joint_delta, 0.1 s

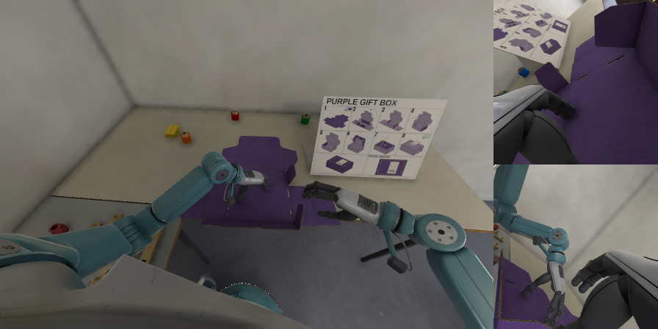R joints 13 39 -18 117 101 -51 -59, 404 -95 917, 17 63 -75, 20 73 66, 62, tips 15 8 124, 21 86 125, 4 85 125. L joints 24 21 -31 110 34 -73 -10, 458 93 795, 2 -1 -100, -67 74 -3, 96, tips 15 9 123, 21 -106 124, 4 -108 126. Torso joints 284. Base. Head 17 50. Camera 149 23 1334, 61 19 -77, 30 -96 0

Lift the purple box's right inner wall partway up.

R421525545487521538446501t500499500i500500500m500500500 L500496495484496500500499t503498501i500500500m499498501 B500500500
